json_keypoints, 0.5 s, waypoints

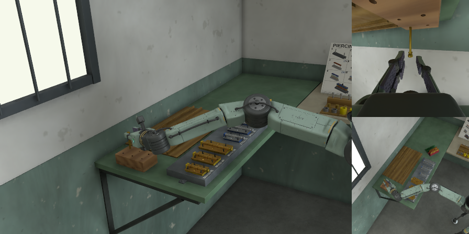R 1063 143 129, 88 -41 -23, 42 91 -1, 28. Base. Camera 94 1171 768, 54 -75 -38, -82 -56 -6
{"arm": {"points": [957.2, 192.2, 157.1, 1052.8, 120.9, 129.4, 1073.1, 164.8, 128.8]}, "base": [0.0, 0.0, 0.000]}

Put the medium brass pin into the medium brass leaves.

{"arm": {"points": [983.3, 179.4, 148.7, 1078.7, 107.5, 122.1, 1099.4, 151.2, 122.1]}, "base": [0.2, 0.0, 0.000]}
